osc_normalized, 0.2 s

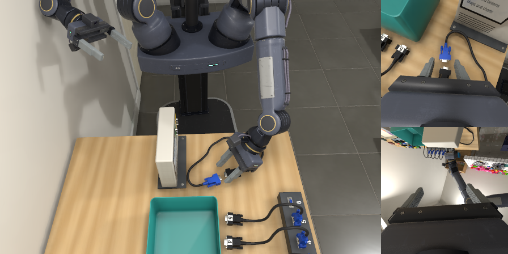R 363 -253 1130, 63 73 -27, -77 54 -34, 110. L 628 30 848, 15 -57 -81, -97 -25 0, 50. Camera 1044 -85 1632, -61 3 -79, 10 99 -4

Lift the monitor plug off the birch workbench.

[0.000, 0.000, 0.000, 0.000, 0.000, 0.000, -1.00, 0.012, -0.075, -0.114, -0.011, 0.006, -0.001, 0.09]
